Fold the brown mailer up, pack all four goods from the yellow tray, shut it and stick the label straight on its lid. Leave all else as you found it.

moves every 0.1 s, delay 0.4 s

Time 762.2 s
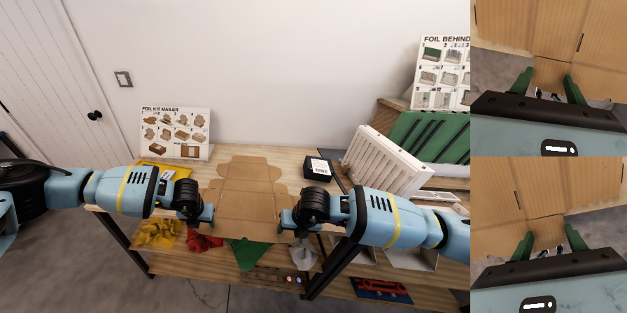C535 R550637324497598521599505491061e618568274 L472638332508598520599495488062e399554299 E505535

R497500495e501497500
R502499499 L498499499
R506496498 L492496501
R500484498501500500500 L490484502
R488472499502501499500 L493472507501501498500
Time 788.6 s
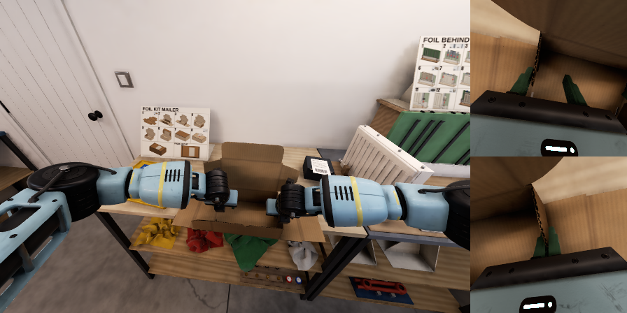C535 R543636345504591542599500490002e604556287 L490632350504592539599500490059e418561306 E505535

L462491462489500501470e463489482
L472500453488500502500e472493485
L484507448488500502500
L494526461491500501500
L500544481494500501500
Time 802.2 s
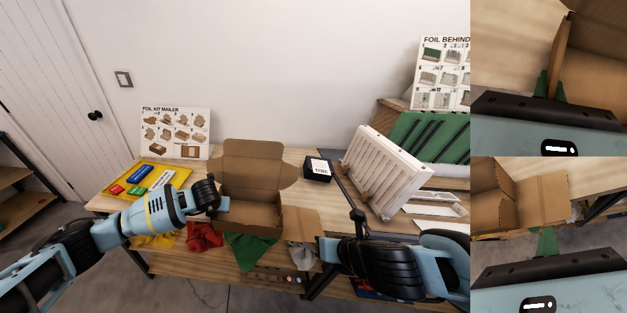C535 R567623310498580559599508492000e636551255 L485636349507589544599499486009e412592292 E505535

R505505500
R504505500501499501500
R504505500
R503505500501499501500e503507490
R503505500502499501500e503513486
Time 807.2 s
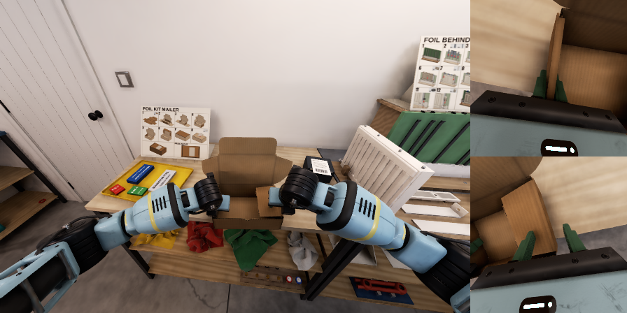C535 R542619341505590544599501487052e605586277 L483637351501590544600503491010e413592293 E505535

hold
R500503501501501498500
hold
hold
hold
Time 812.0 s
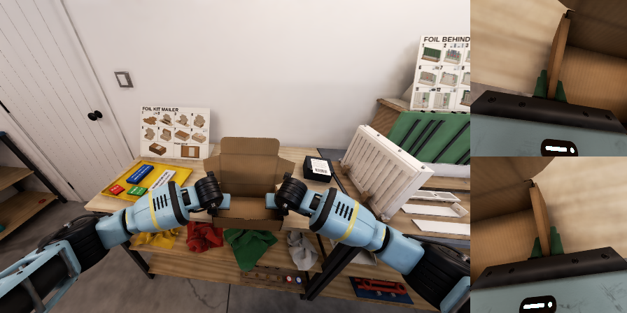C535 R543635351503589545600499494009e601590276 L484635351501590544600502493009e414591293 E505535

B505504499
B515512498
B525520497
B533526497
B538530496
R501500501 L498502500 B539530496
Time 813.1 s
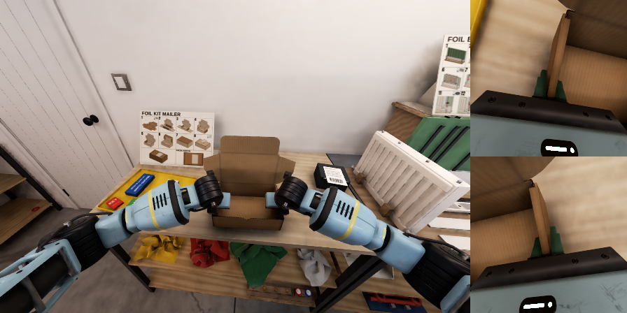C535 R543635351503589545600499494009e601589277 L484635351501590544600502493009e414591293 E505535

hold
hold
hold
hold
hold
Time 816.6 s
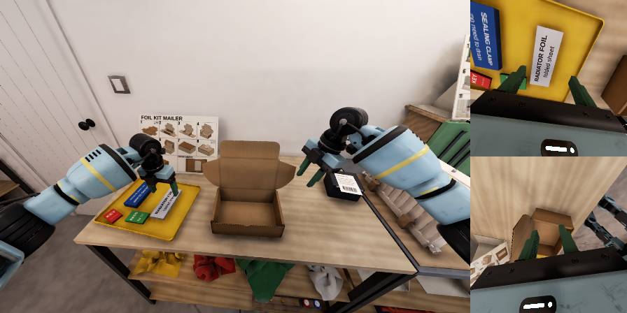C535 R560591347470596500533510406040e609566282 L431621357501600501598499480085e392575290 E505535

R501499506499504501500
hold
hold
hold
hold
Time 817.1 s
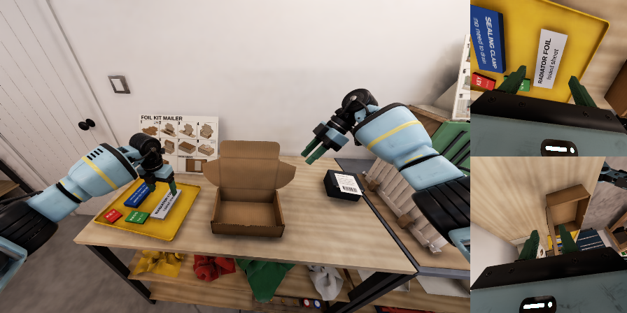C535 R563583362449586496493491401040e597556290 L430621358500600500598500479085e393575291 E505535

R501500500
R501500499
hold
hold
hold
L499520499500499500500
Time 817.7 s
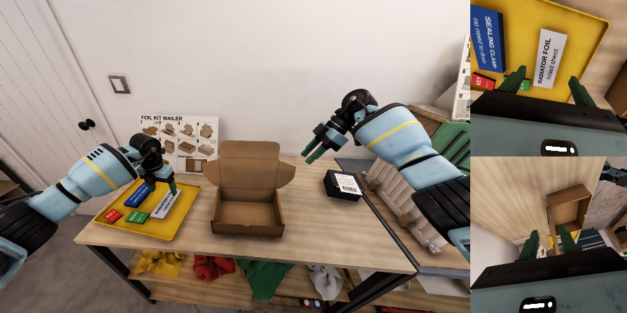C535 R564583362450586496493492401040e597556290 L430621358500600500598500479085e393575291 E505535

L498538499
L498541499
L499531500
L500518500
hold
hold
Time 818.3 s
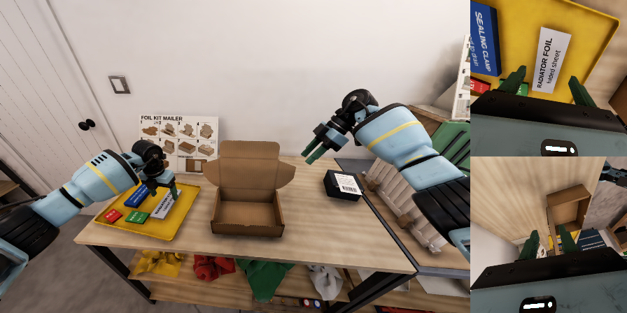C535 R564583362450586496493492401040e598557290 L430630357500600500598500480085e393578290 E505535

L500500500500500500460
L500500500500500500460
L500500500500500500460
L500500500500500500460
L500500500500500500460
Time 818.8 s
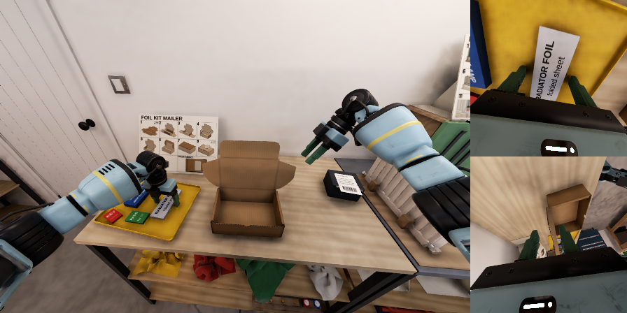C535 R563583362450586496493492401040e598557290 L430638357500600500598500480085e394581289 E505535

L500500500500500500490
L500500500500500500490
L500500500500500500490
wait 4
L500481500
L502463498500499500500
L510454493500493500500
L521457486500486500500
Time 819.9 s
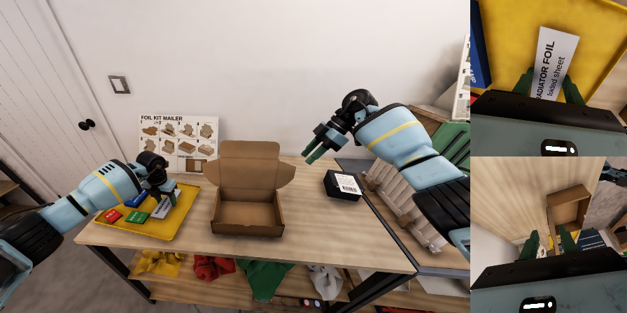C535 R563583362450586496493492401040e598557290 L430638357500600500598500480056e394581289 E505535

L534466480500479500500
L543478474499473500500e507494507
L547484471499470500500e507489510
L548484471499469499500e510485512
L551487475499468499500e517483515
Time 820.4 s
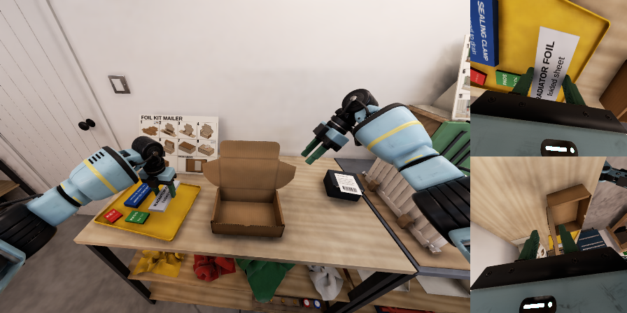C535 R564583362450586496493492401040e598557290 L434620354500600501600500491056e392575290 E505535

L553489482499467499500e527487518
L556496490499467500500e536489520
L558500499499467500500e543492520
L558501504500468499500e548497517
L557503505500468499500
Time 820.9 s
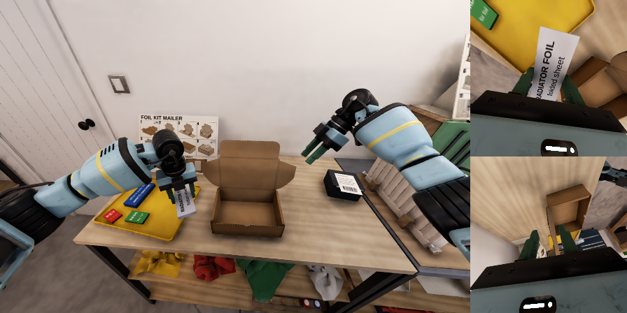C535 R563582362450586496493492401040e598556290 L460610340500600501589500545056e398569296 E505535

L557502505501468500500
L555505505501469500500
L545518505501475500500
L532533504500482499500
L517546502500490499500
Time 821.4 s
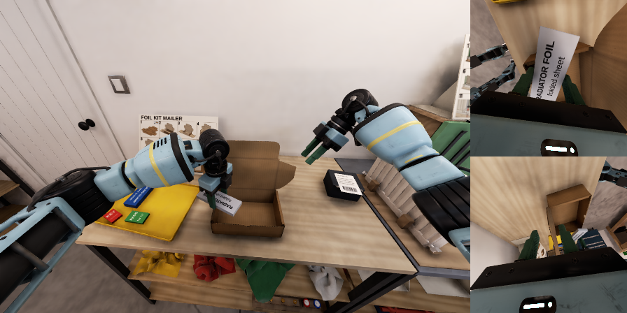C535 R563583362450586496493492401040e598557290 L491610339500600499546501589056e422566305 E505535

L505552501
L499546501
L499533500501500500515
L500517500
hold
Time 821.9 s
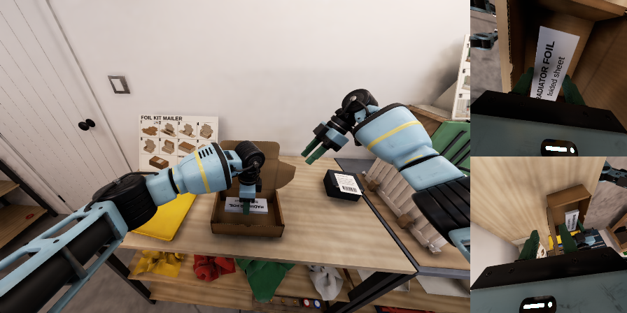C535 R563583362450586496493492401040e598557290 L512623340500600499507501600056e443572306 E505535

hold
L499497500
L499481500
L500462500
L499449500
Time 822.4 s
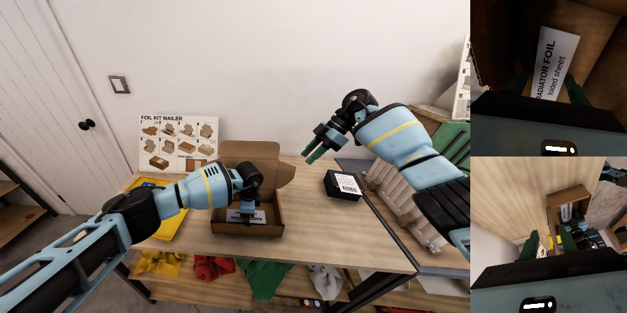C535 R563583362450586496493492401040e598557290 L512638341500600500507500600071e444578303 E505535

L494447499499499500504
L476459498499493500500
L458476496500486500503e459498500
L446490496500482500500e448502496
L441497495499481500504e444496493
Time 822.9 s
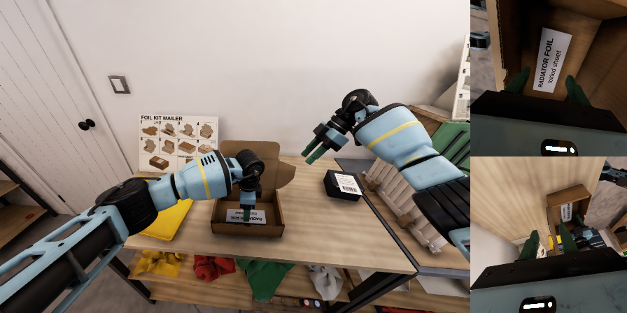C535 R563583362450586496493492401040e598557290 L512623341500600501507499600071e443572306 E505535

L440500494499480500500e444495488
L441501495499480500503
L441502497499480500500
L441503501499480500500
L443505510500481500500
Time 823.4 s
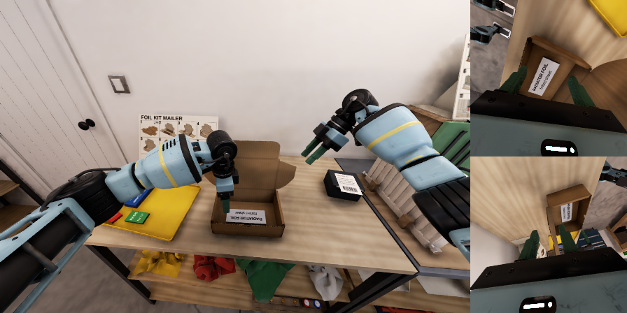C535 R563583362450586496493492401040e598557289 L490610339500600501482499598082e421567305 E505535

L445507519500481501500
L447508523500481501500
L448508525500481500500
L447508525500481500500
L447508525500481500500
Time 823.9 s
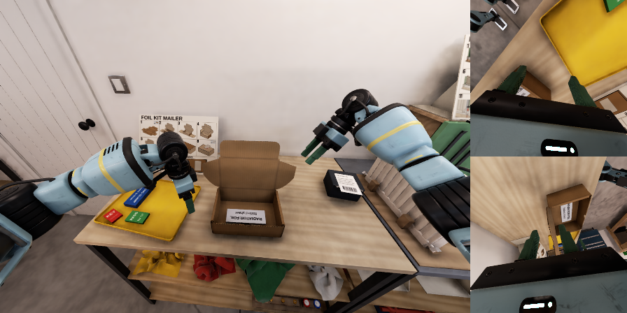C535 R564583362450586496493492401040e598557290 L457612339501600500447500585085e395567295 E505535

L447508525500481500500
L447508525500481500500
L448508525500481500500
L450508524501481501500
L457506521501484501500
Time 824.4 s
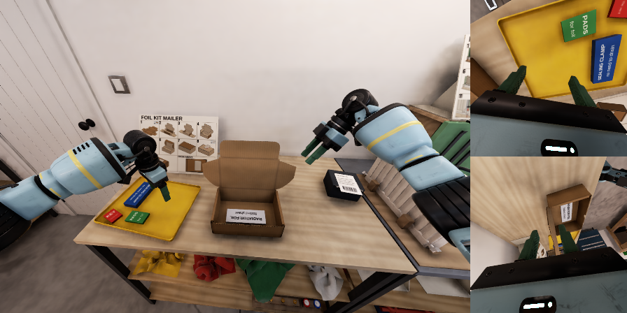C535 R564583362450586496493492401040e598557290 L428616353500600500420500560085e386566288 E505535

L467505516501488500500
L482503509501494500500
L495500504500498501500
L501499501
hold
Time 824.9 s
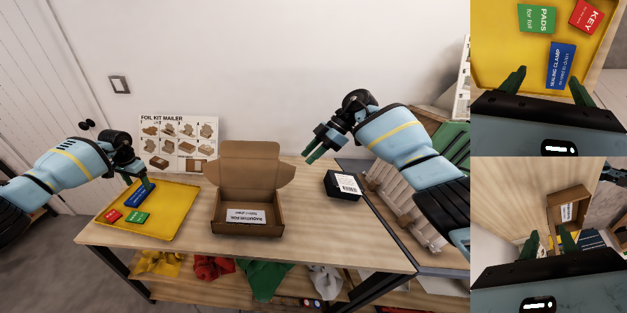C535 R564583362450586496493492401040e598557290 L400620365500600500404500528085e387566289 E505535

hold
hold
L501518502500499500500
L502535503500498500500
L502538502500498500500
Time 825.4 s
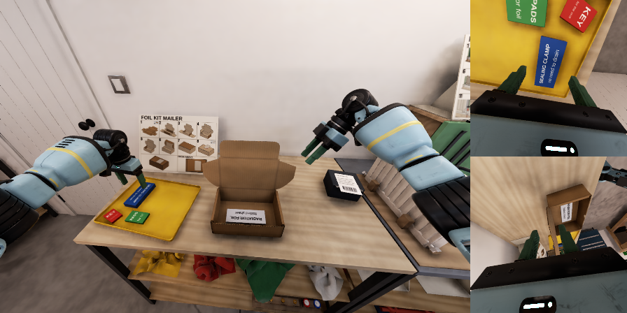C535 R563583362450586496493492401040e598557290 L396621368500600500403500523085e389565291 E505535

L501529502
L500517500
hold
L500500500
L500500500500500500460
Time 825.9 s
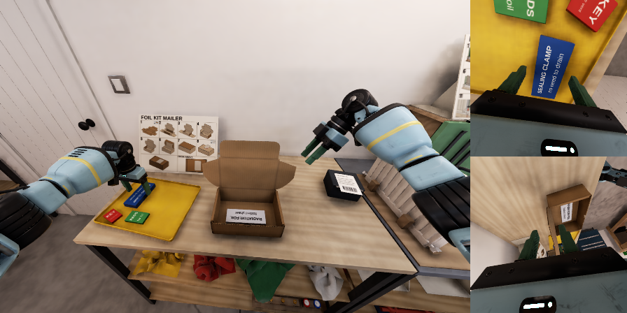C535 R563583362450586496493492401040e598557289 L396634368500600500402500520085e392570292 E505535

L500500500500500500460
L500500500500500500460
L500500500500500500460
L500500500500500500490
L500500500500500500490
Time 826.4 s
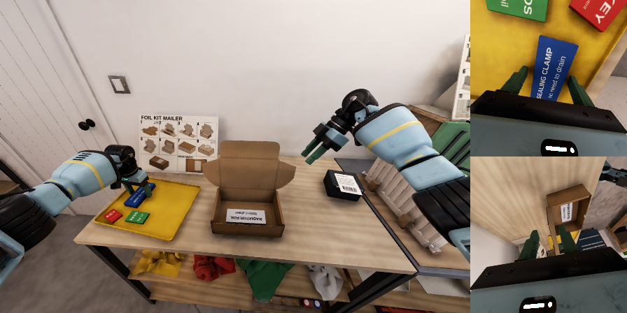C535 R563583362450586496493492401040e598557290 L396637368500600500402500520072e393571292 E505535

L500500500500500500490
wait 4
L500481500
L503462498500501500500
L514455493500505500500
L529461485500511500500
L542472480500516500500
L549484476500518500500
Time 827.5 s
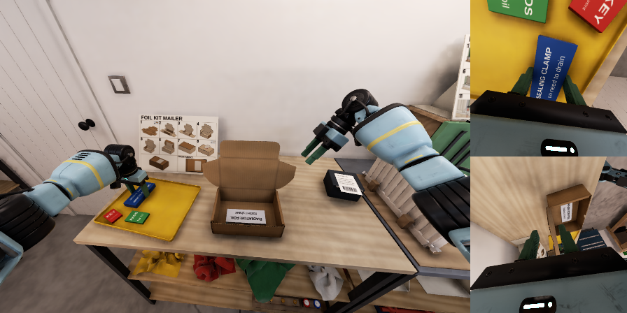C535 R563583362450586496493491401040e598557289 L396634368500600500402500520057e392570292 E505535

L552491475499519500500
L553492474499520499500
L554491474499520499500
L554491474500520500500
L554490475500520500500
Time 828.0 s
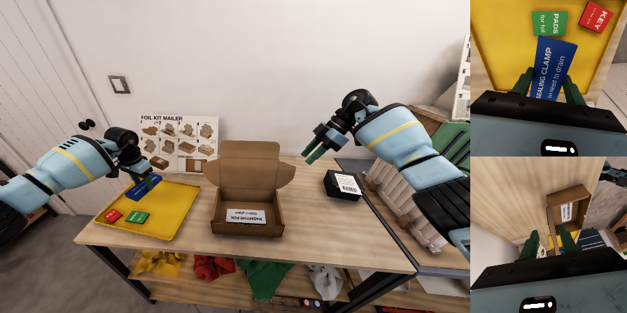C535 R563583362450586496493492401040e598557290 L413616360499600501409499541057e385565288 E505535

L553491475499519500500
L554492477499519500500e522498516
L555493480500520500500
L556495488500520500500
L558498495500520500500
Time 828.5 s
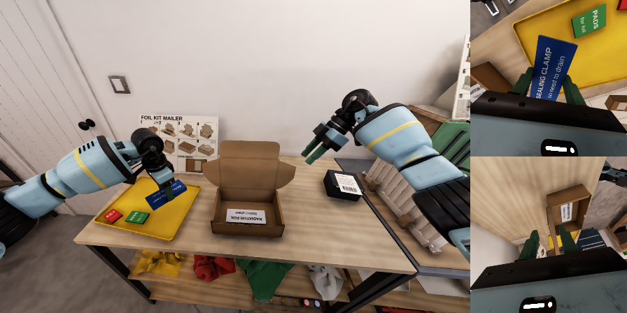C535 R563583362450586496493492401040e598557290 L442611346500600501430499572057e389567291 E505535

L559500500500520499500
L558502503500520499500
L558503505500520500500
L558503505500519500500
L555509505500518500500
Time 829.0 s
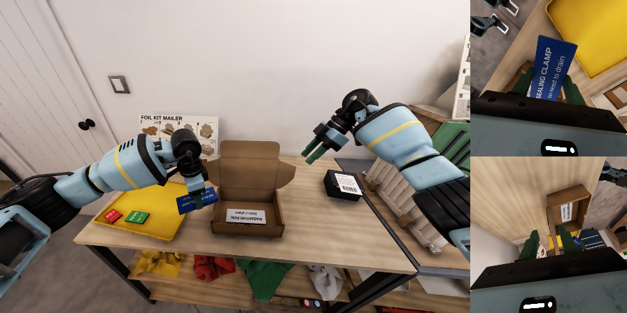C535 R563583362450586496493492401040e598556290 L473609338499600500462500592057e406566301 E505535

L548518505501516499500
L529535503501510499500
L510548501
L500546501
L498534501500500500515
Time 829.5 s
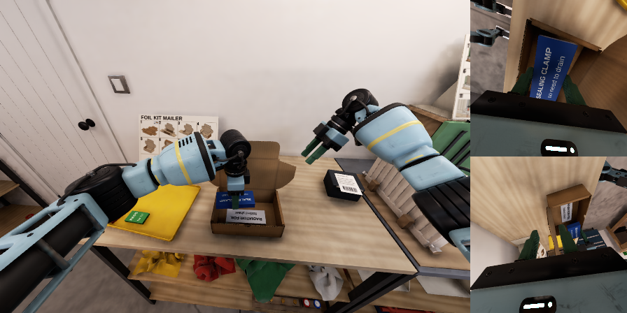C535 R563583362450586496493492401040e598556289 L504611340499600499498501600057e435565307 E505535

L499518500500500500514
hold
hold
L499497500
R500500500 L500481500
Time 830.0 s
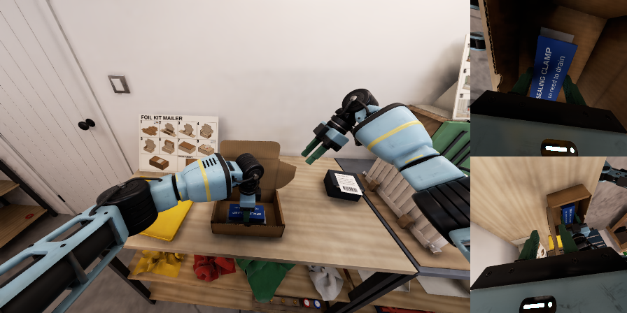C535 R563583362450586496493492401040e598556289 L512632341500600500507500600060e444574305 E505535

L499461500
L492450499500503500500
L482451497500507500513
L464468495500516500500
L447488494500524500520
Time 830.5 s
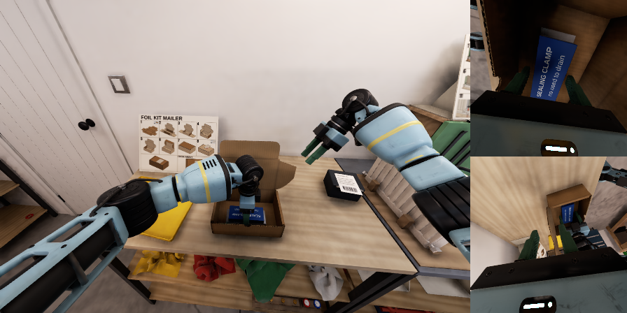C535 R563583362450586496493491401040e598557289 L512630340500600500507500600071e443573305 E505535

L439499493500528501500
L438501492499529501509
L438502493499528501500
L438503495499528500500
L439506499500528500500
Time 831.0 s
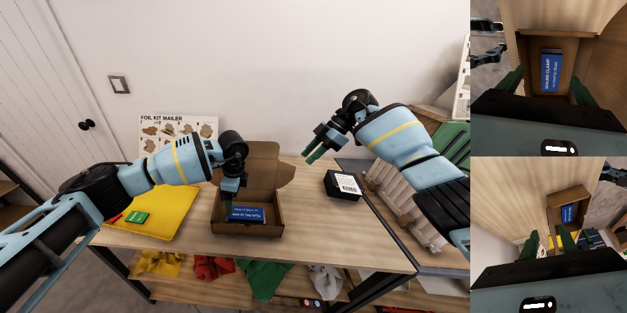C535 R563583362450586496493492401040e598557289 L497610339500600501529499596094e427564307 E505535

L439509502500527500500
L439510503499527501500
L440510504500528501500
L441510505500528500500
L440510505500527500500
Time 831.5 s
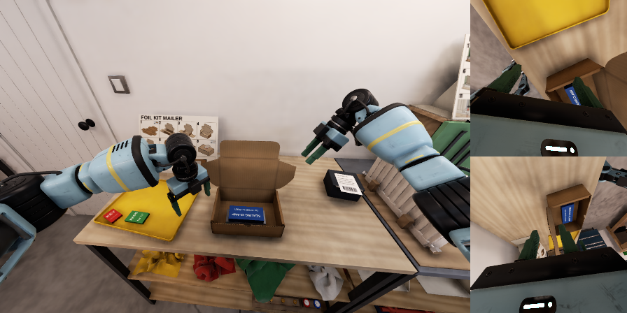C535 R564583362450586496493492401040e598557289 L463611336500600501574499567103e397563297 E505535

L440510505500527501500
L442510505500527501500
L450509504500523501500
L461506503501518500500
L479503501501510500500
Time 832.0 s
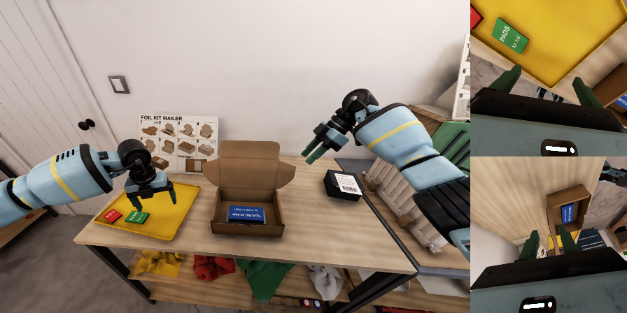C535 R564583362450586496493492401040e598557289 L430617339501600500598499521103e377562282 E505535

L493501500
hold
hold
hold
L501501501500486500493
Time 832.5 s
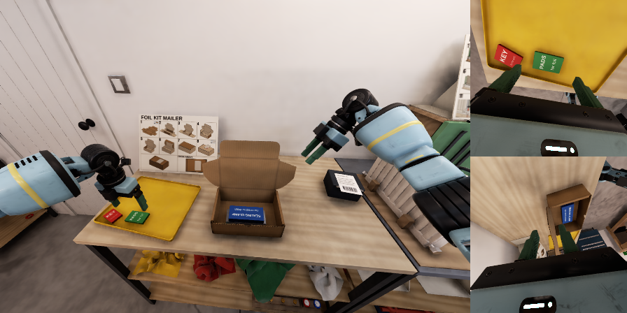C535 R564583362450586496493492401040e598557289 L407621340501600500599499484103e370561272 E505535

L501503501499472500485
L500504500499467500500
L499504500500466500493
L499503500500466500500e499498499
L500503500500467500492
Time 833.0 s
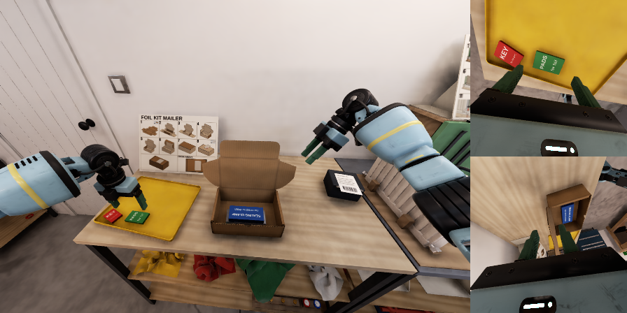C535 R564583362450586496493492401040e598557290 L407621341500600500600500498089e370561272 E505535

L500503500500467500500
L500505500500467500493
L500504500500467500500
L500503500500466499492
L500503500500466499500
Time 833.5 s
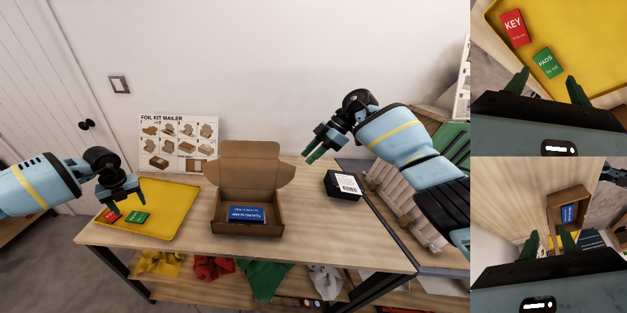C535 R563583362450586496493492401040e598557289 L406623341500600500581500558073e370562273 E505535

L499506500500469500500
L500514500500479500500
L500523500500489500500
L500527500
L500524500500499500460
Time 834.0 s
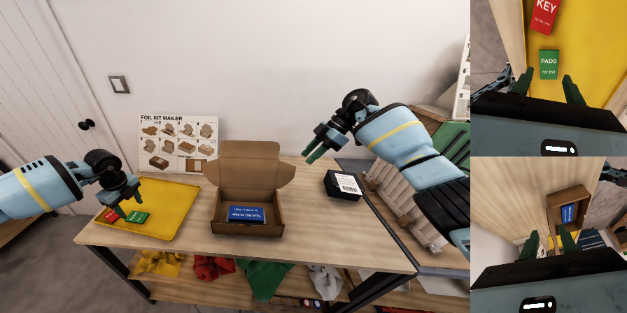C535 R564583362450586496493492401040e598556289 L406625340500600500531500595058e370563272 E505535

L500515500500500500460
L500505500500500500460
L500500500500500500460
L500500500500500500490
L500500500500501500490
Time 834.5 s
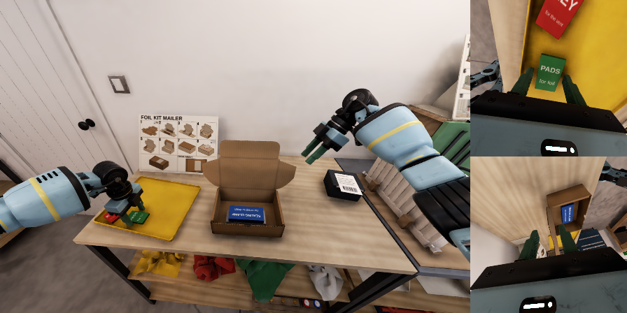C535 R564583362450586496493492401040e598556289 L406637340500600500515500599051e372567273 E505535

L500500500500501500490
hold
hold
hold
hold
L500480500
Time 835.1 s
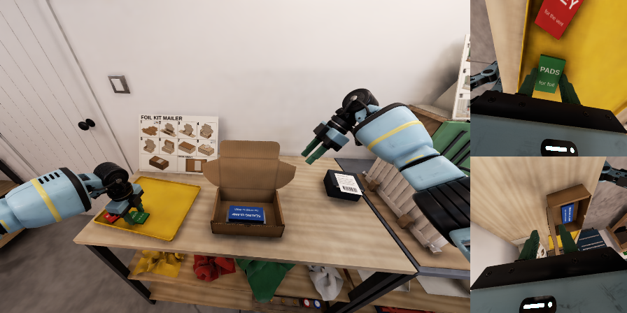C535 R564583362450586496493492401040e598556289 L406638340500600500516500599043e372568273 E505535

L503460500
L516454499500499500500e499483504
L533460496500499500500
L547471496500499500500
L556483496
L560489496499499500500
L561490495500498500500
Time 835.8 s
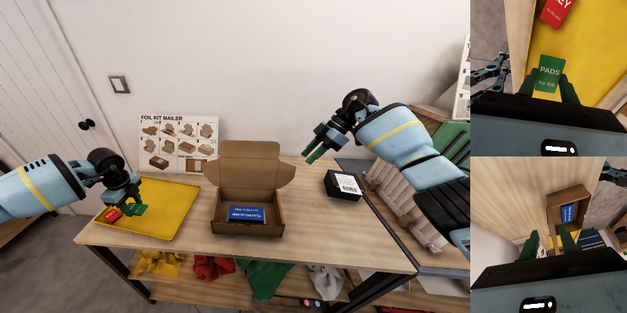C535 R564582362450586496493492401040e598556290 L411622340500600500515500599043e371563273 E505535

L560489495
L560489496500499500500
L560490497
L560492498500499499500e543497526
L561494500500498499500
